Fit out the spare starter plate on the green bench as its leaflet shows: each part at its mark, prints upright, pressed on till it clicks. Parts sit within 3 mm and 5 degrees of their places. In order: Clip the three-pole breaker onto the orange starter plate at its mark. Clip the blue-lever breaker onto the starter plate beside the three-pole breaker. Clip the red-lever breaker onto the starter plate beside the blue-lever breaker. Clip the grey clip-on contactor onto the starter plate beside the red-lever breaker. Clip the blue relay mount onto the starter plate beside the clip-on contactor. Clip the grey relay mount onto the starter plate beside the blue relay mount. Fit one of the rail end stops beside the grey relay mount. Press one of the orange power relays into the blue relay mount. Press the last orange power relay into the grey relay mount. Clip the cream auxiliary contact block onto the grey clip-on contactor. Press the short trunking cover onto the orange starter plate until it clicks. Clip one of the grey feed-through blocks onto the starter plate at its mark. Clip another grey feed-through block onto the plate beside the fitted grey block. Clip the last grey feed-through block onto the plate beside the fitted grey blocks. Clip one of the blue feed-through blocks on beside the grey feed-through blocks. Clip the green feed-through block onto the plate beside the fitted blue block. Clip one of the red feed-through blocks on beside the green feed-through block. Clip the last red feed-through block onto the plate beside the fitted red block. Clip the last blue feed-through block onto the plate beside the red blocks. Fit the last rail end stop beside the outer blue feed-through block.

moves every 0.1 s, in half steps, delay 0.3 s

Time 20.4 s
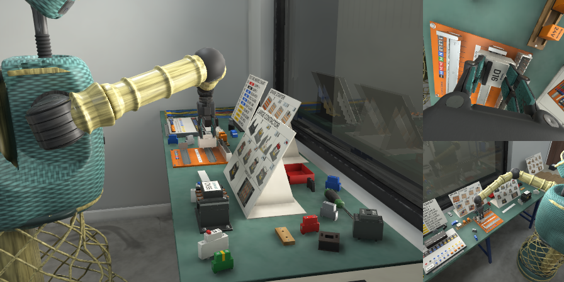C515 R492615708500600500599500514044e497527591

R500516500
R500518500
R500524500
R500530500
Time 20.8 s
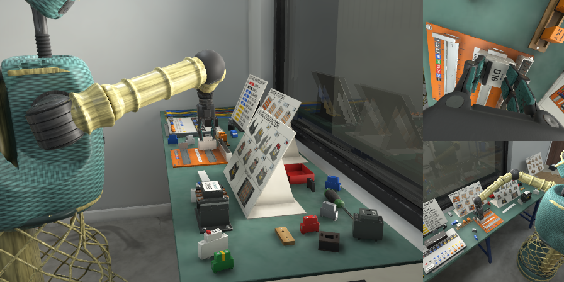C515 R492618708500600500599500514044e497529592

R502534499
R502534499
hold
hold
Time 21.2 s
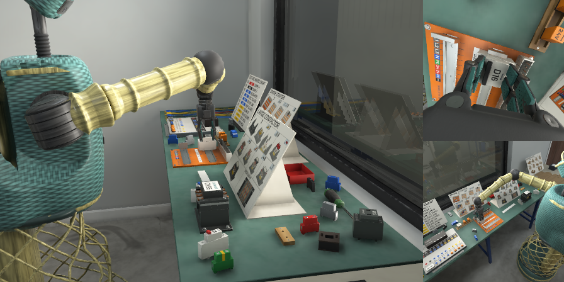C515 R492618708500600500599500514044e496529593

R502520499500500500500
R502508499
R502502499
R502496499
hold
